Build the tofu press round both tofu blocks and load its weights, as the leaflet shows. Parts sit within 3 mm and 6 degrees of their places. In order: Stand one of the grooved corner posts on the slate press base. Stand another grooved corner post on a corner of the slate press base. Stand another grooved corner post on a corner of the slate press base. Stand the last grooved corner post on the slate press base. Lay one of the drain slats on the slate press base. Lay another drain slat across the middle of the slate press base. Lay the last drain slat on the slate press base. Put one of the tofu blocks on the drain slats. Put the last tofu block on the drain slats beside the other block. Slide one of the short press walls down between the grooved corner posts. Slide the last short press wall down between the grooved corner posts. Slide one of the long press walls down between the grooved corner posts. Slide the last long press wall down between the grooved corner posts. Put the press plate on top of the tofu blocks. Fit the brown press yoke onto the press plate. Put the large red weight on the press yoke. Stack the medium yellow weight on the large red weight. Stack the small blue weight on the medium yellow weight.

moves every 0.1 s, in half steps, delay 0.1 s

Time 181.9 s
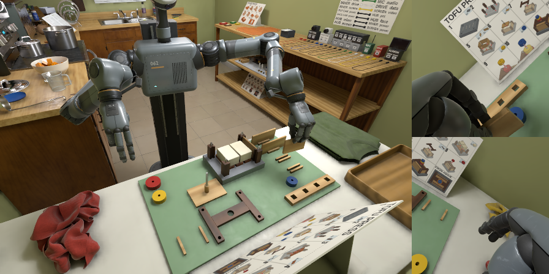C537 R443600378502600500534499406096t516488622i529606623m506607624r487540566e371607437 L583618414503600494473507596003t517464623i524445625m506445624r487458557e577563531

L438464500490538497500
L440472501490538497500
L440478503490538499500
L438482502490538499500
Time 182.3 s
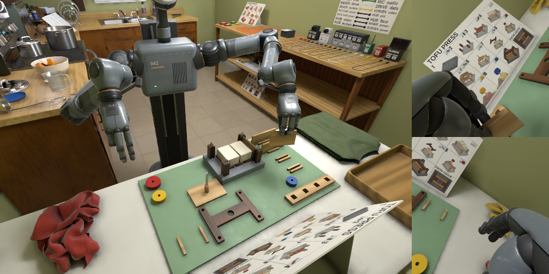C537 R444600378502600500534499406096t516488622i529606623m506607624r487540566e371607437 L571612414502599486498514599003t517464623i524445625m506445624r487458557e577561534

L440486503490536499500
L440490503492536501500
L440492501492538503500
L440496501490538503500e499492494
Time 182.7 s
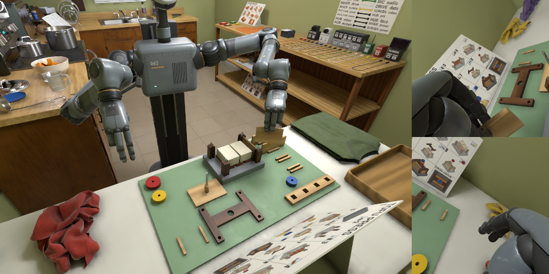C537 R444600378502600500534499406096t516488622i529606623m506607624r487540566e371607437 L558609414498598479525521594003t517464623i524445625m506445624r487458557e576560536

L440498503490536503500e499494490
L440500503490536503500
L442504501492538503500
L442506501491538505500
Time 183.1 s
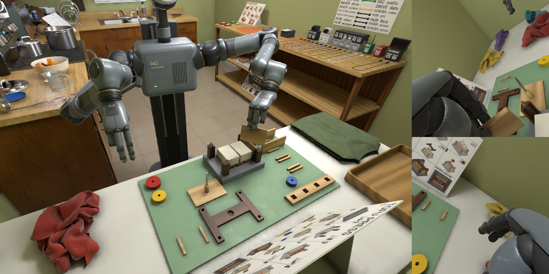C537 R443600378502600500534499406096t516488622i529606623m506607624r487540566e371607437 L542609415487595473553530580003t517464623i524445625m506445624r487458557e577560533

L440508501491538505500
L442512501491536505500
L442516501491538507500
L444522499493536507500
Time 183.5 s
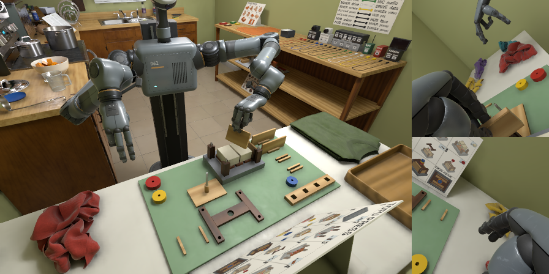C537 R443600378502600500534499406096t516488622i529606623m506607624r487540566e371607437 L529612415475593472571537559003t517464623i524445625m506445624r487458557e577566527

L446528499495534508500
L458530500495528506500
L474532500498518504500
L486522501498508502500
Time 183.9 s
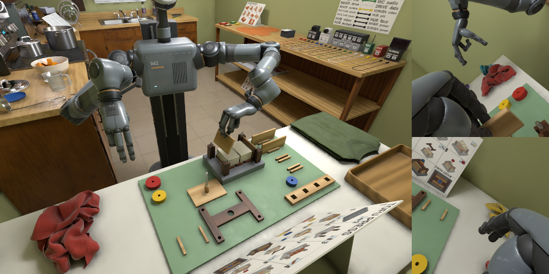C537 R444601377502600500534499406096t516488622i529606623m506607624r487540566e371607437 L519618415466590475580542542003t517464623i524445625m506445624r487458557e577573520

hold
L500500502
hold
hold
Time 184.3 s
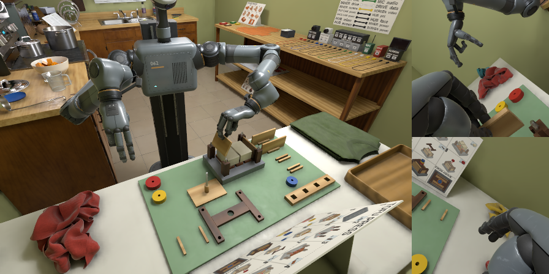C537 R444600378502600500534499406096t516488622i529606623m506607624r487540566e371607437 L518619415465590474580543541003t517464623i524445625m506445624r487458557e577574519

hold
Lt503481493m500509496r500499499
L500500500
hold
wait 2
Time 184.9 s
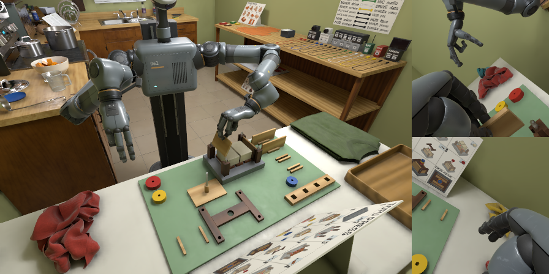C537 R444600378502600500534499406096t516488622i529606623m506607624r487540566e371607437 L519619415465590475580543542003t517464623i524445625m506445625r486457556e577574519

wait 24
L500508502498502500500
L500516504498504500500
L500516502498504500500
L500514500498504500500
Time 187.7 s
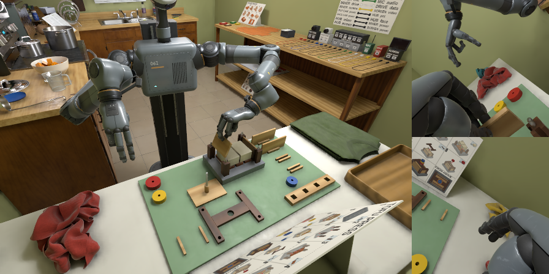C537 R444600378502600500534499406096t516488622i529606623m506607624r487540566e371607437 L519621415465590474581543540003t517464623i524445625m506445625r486457556e577576519

L500512502
L500508502
L502504502500502500500
L502504502502504500500e499498494
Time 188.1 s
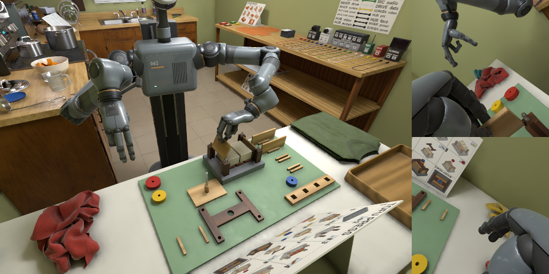C537 R444600378502600500534499406096t516488622i529606623m506607624r487540566e371607437 L519624416464590474582543538003t517464623i524445625m506445625r486457556e577577519

L502504500504504502500e499498490
L502504496508500503500
L502504496508496503500
L498500496508496499500
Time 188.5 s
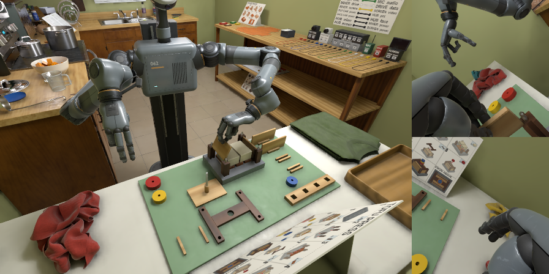C537 R444601378502600500534499406096t516488622i529606623m506607624r487540566e371607437 L519625415463590478581543539003t517464623i524445625m506445625r486457556e577577517

L491498493511498485500
L483496490516500473500
L479494488517500469500
L479496486517498467500
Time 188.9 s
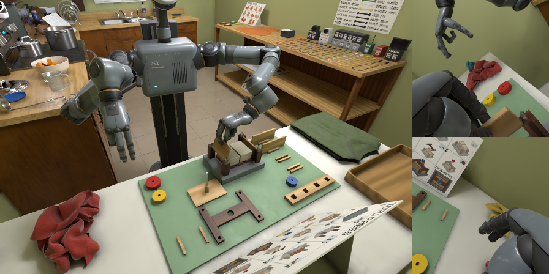C537 R444600378502600500534499406096t516488622i529606623m506607624r487540566e371607437 L518625414472595486585531543003t517464623i524445625m506445625r486457556e576574513

L477500488517500467500
L479502490517500469500
L489500493510498481500
hold
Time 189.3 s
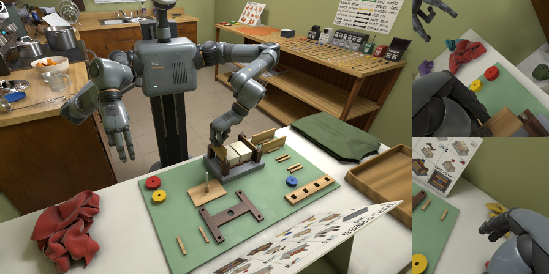C537 R443601378502600500534499406096t516488622i529606623m506607624r487540566e371607437 L513625412498600500589502545003t517464623i524445625m506445625r486457556e572568502

hold
hold
hold
hold
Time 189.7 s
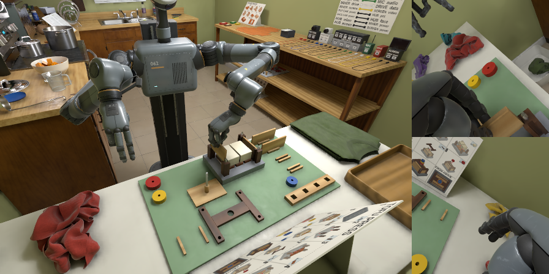C537 R444600378502600500534499406096t516488622i529606623m506607624r487540566e371607437 L514625412499600500589501546003t517464623i524445625m506445625r486457556e572568502

hold
hold
hold
hold
hold
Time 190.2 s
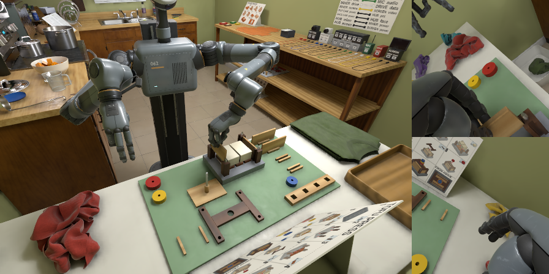C537 R444600378502600500534499406096t516488622i529606623m506607624r487540566e371607437 L513625412499600500589501546003t517464623i524445625m506445625r486457556e572568502

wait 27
L500510500
L500524500500502500500e498502496
L500538502
L500544500
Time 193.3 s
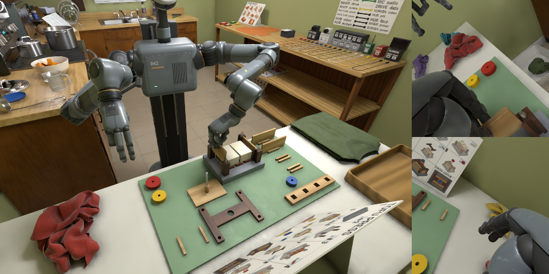C537 R444600378502600500534499406096t516488622i529606623m506607624r487540566e371607437 L513628412499600500589501545003t517464623i524445625m506445625r486457556e572569501

L500540500
L500530500
L500520500
L500512502
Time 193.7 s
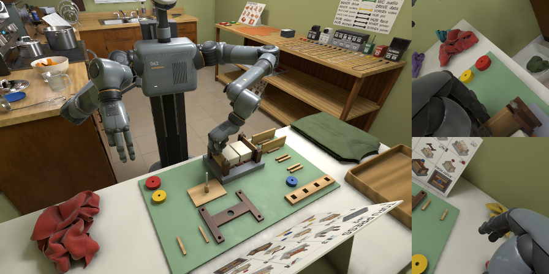C537 R444601378502600500534499406096t516488622i529606623m506607624r487540566e371607437 L513636412498600500589501545003t517464623i524445625m506445625r486457556e571572500

hold
L500500500
hold
hold
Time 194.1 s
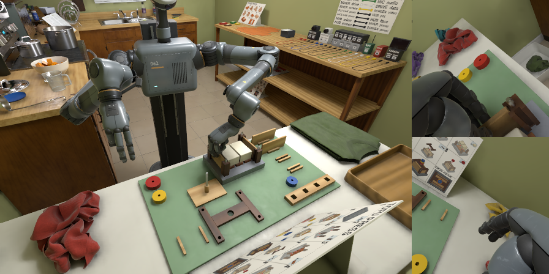C537 R444600378502600500534499406096t516488622i529606623m506607624r487540566e371607437 L513637412498600500589502545003t517464623i524445625m506445625r486457556e571572501

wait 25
Lt502482494
hold
hold
Lt501486495i499508497m500507496
Lt500495499i500503499m500503499
L500498500t500501500i500499500m500499500
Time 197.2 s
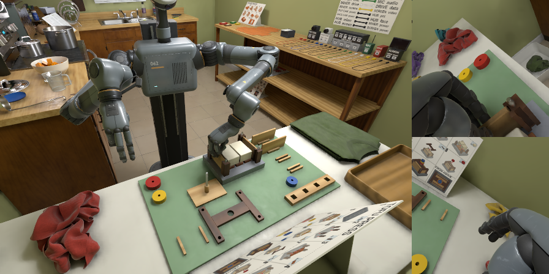C537 R444600378502600500534499406096t516488622i529606623m506607624r487540566e371607437 L513637412499600500589501545003t517464623i524445625m506445625r486457556e571572500

Lt500501500i500499500m500499500
Lt500502500i500498500m500498500
Lt500502500i500498500m500498500
Lt500505500i501493500m500493500r500501502
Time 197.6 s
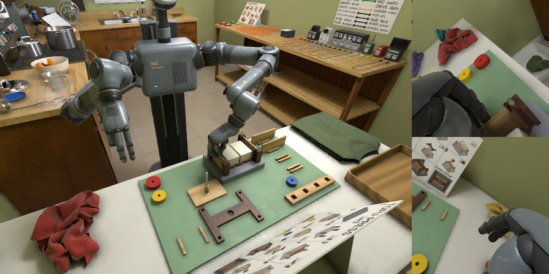C537 R444600378502600500534499406096t516488622i529606623m506607624r487540566e371607437 L513637412499600500589501545008t517467624i524443625m506443625r486457556e571572500

Lt500510500i501488500m500488500r500501505
Lt500511500i501487500m500486500r500503507
Lt500507500r500502507
Lr500501505
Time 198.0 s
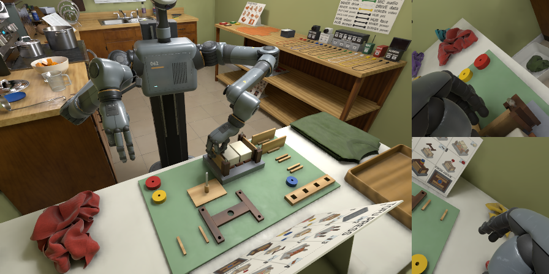C537 R444600378502600500534499406096t516488622i529606623m506607624r487540566e371607437 L513637412499600500589501545032t517478624i526429625m506429625r487460563e571572500

Lr500500503
hold
Lr500500501
hold
L500498500
L500494500
L502480502500498500500
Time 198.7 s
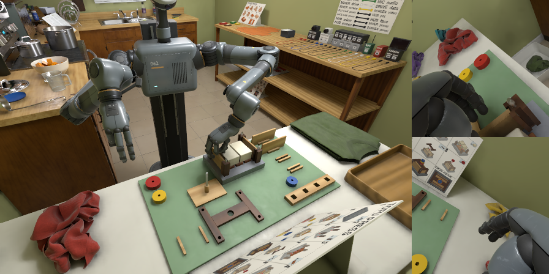C537 R444600378502600500534499406096t516488622i529606623m506607624r487540566e371607437 L513637412499600500589501545034t517478624i526428625m506427625r487460566e571572500

L506466505500494500500
L523462512500484500500
L540466522500472500500
L550474527500466500500e517468562
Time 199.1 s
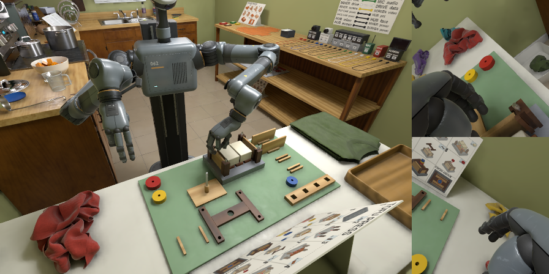C537 R443601377502600500534499406096t516488622i529606623m506607624r487540566e371607437 L517630413499600499585501553034t517478624i526428625m506427625r487460566e574568507

L552482529500464500500e513468561
L552490527500462500500
L552494527502462500500
L552496527502462500500
